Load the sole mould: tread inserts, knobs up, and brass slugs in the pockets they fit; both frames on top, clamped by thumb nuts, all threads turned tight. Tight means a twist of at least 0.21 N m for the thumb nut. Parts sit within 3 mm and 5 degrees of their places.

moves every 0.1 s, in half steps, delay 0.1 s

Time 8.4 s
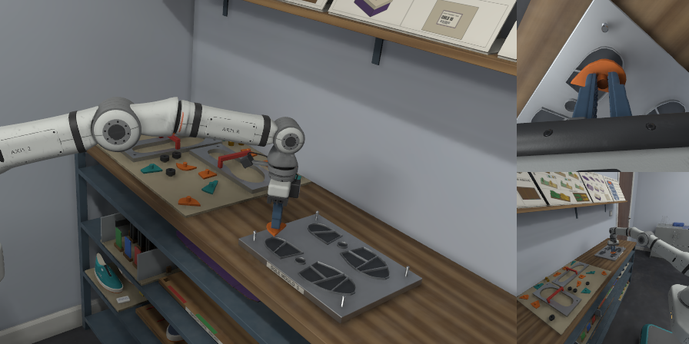C525 R527674556500600500516500599012e436610537

R502514501
R502528501
R501540498
R501540498500498500500
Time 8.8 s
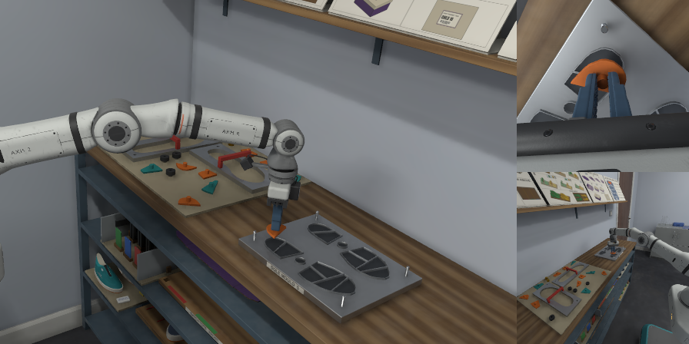C525 R527677557500600500516500599012e437612537

R501534498
R500524500
R500518500
R500514500
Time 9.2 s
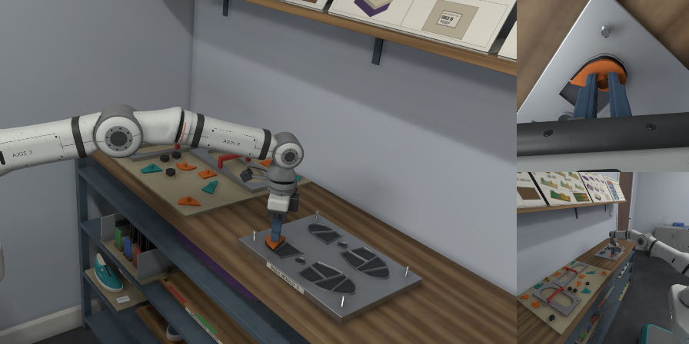C525 R528684556500600500515500599012e437614537

R500510500
hold
hold
R500502500500500500510
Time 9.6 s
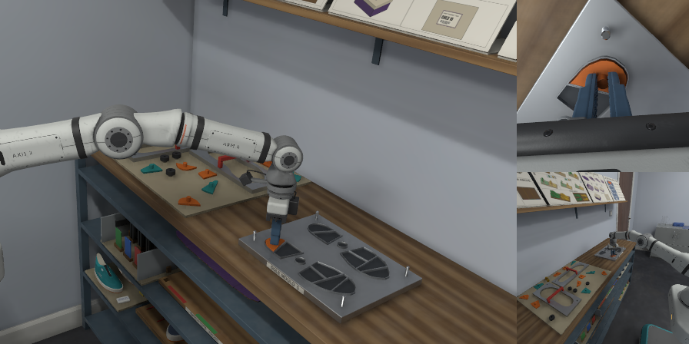C525 R528685556500600500515500599012e437615538

R500502500500500500508
hold
hold
hold
